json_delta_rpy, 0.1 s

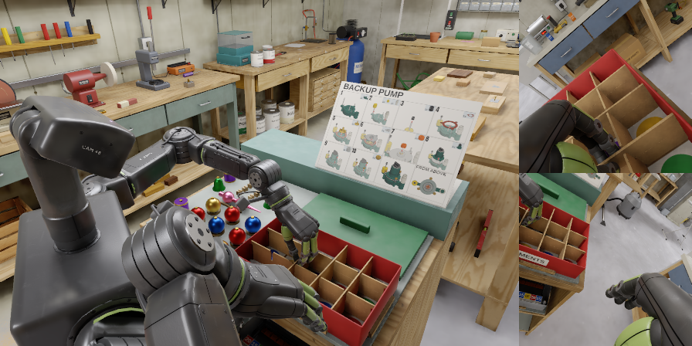R 218 -260 1124, 0 0 -100, 100 0 0, 96, tips 15 -12 123, 21 106 124, 4 106 125, -13 107 122, -28 104 102. L 454 -6 934, 1 -11 -99, -32 94 -11, 1, tips 15 -38 124, 23 -55 125, 6 -54 125, -11 -43 56, -22 -42 51. Base. Camera 72 -526 1531, 41 77 -48, 87 -49 -3

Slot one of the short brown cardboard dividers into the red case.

{"left": {"grip": 0.11, "thumb": {"thumb_x": 0.0, "thumb_y": 2.8, "thumb_z": 0.1}, "index": {"index_x": -0.1, "index_y": -2.7, "index_z": -0.3}, "middle": {"middle_x": -0.3, "middle_y": -3.2, "middle_z": 0.0}, "ring": {"ring_x": 0.1, "ring_y": 1.2, "ring_z": 2.1}, "little": {"little_x": 0.3, "little_y": 1.0, "little_z": 1.0}}}
